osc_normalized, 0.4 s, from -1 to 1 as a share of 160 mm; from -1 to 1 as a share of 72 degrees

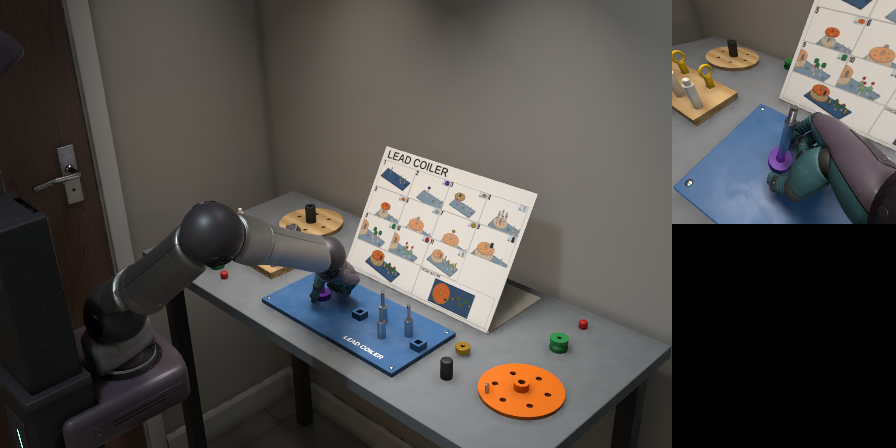R 511 -62 826, -8 45 -89, 98 18 1, 25, tips 16 20 124, 15 76 125, 6 44 64, -10 42 57, -22 41 52. Base. Camera -463 -1225 1733, 59 68 -44, 74 -68 -5

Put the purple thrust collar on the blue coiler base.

[-0.002, 0.001, 0.091, 0.000, 0.000, 0.000, 0.41, 0.000, 0.000, 0.000, 0.000, -0.007, 0.000, 0.000, -0.003, 0.015, 0.001, -0.005, 0.011, 0.002, -0.003, 0.014, 0.000, 0.000, 0.000]
